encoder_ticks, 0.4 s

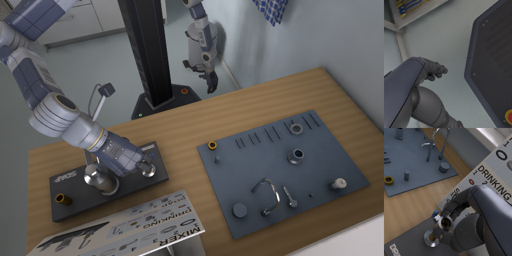R joints 70 72 -82 75 95 -61 -17, 544 -345 950, -9 24 -97, 94 34 0, 20, tips 15 30 124, 23 65 125, 6 64 125, -10 43 56, -22 42 51. L joints -11 -20 14 39 22 -13 -23, 82 239 436, -49 0 -87, -87 0 49, 96, tips 15 12 123, 21 -106 124, 4 -106 125, -13 -107 122, -28 -104 102. Torso joints 602. Base. Camera 812 -362 1505, -41 28 -86, 57 82 0
2839,2867,1115,2898,3133,1354,1851,20,15,30,124,23,65,125,6,64,125,-10,43,56,-22,42,51,1919,1826,2207,2490,2300,1902,1788,96,15,12,123,21,-106,124,4,-106,125,-13,-107,122,-28,-104,102,602,0,0,2048

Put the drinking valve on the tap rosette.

2838,2859,1113,2893,3129,1358,1845,5,17,50,118,22,55,122,6,55,121,-11,42,56,-22,42,51,1919,1826,2207,2490,2300,1902,1788,96,15,12,123,21,-106,124,4,-106,125,-13,-107,122,-28,-104,102,602,0,0,2048
